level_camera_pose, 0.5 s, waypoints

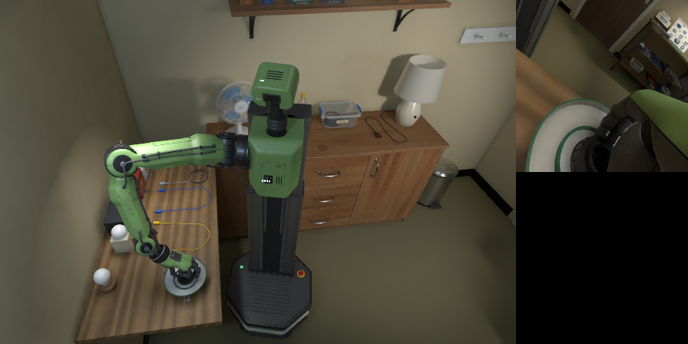R -275 1058 571, -1 99 -13, 100 2 4, 55, tips 15 12 124, 24 82 125, 6 82 125, -10 40 66. Base. Camera 1120, 0 68 73, 100 0 0
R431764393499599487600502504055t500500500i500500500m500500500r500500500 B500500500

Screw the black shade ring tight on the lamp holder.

R431765393501599485596503526037t501525496i499488499m500488498r500500497
